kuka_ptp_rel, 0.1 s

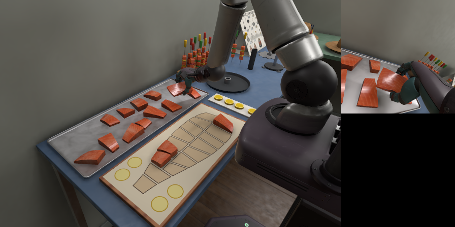R joints 13 44 -5 124 3 -46 11, 535 -147 94, 36 -7 -93, 83 -43 35, 50, tips 15 14 125, 24 79 125, 6 79 125, -10 41 61, -21 40 55. Torso joints 779. Base. Camera 21 580 571, 51 -64 -57, -77 -63 2

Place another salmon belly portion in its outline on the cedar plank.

PTP_REL {A1 3.74, A2 -0.18, A3 -0.20, A4 0.03, A5 -12.38, A6 -1.04, A7 1.72}
GRIP(34.7)
